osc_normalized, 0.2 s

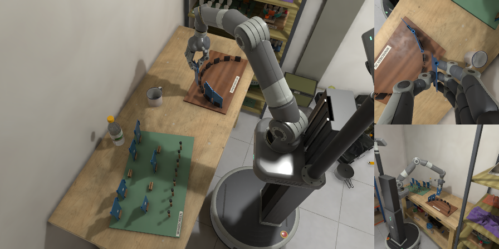R 490 -420 226, 8 16 -98, 92 37 14, 0, tips 0 -13 175, 30 9 177, 0 7 178, -30 8 178. Base. Camera 361 697 1338, 9 -55 -83, -99 -15 0

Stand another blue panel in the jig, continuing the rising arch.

[-0.102, -0.093, -0.056, 0.007, 0.000, 0.015, 1.00, 0.000, 0.000, 0.000, 0.000, 0.000, 0.000, 0.000, 0.000, 0.000, 0.000, 0.000, 0.000, 0.000, 0.000, 0.000]
